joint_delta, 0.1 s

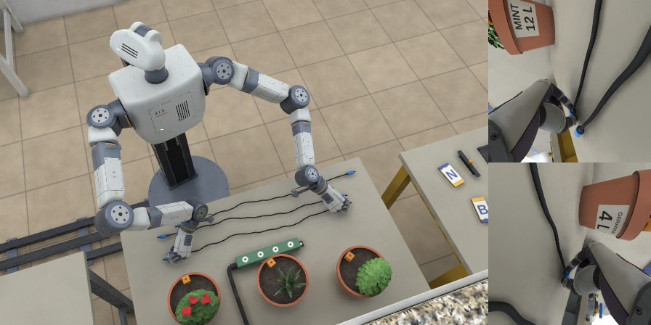R joints 84 22 -128 104 45 -107 92, 474 -245 12, -19 -74 -64, 97 -25 0, 2, tips 15 35 124, 16 60 125, 7 44 73, -10 40 65, -22 39 58. L joints 40 50 -57 84 0 -58 21, 647 452 12, 18 74 -65, -97 24 0, 2, tips 15 -35 124, 16 -60 125, 6 -44 73, -10 -40 65, -21 -39 58. Torso joints 673. Base. Camera 1007 -219 1540, -42 24 -87, 52 85 -1

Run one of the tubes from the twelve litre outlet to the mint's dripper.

R500500500500500500500498t502515494i503486494m500500497r500500497l501500498 L500500500500500500500498t502485495i503514495m500500497r500500497l501500497 B500500500
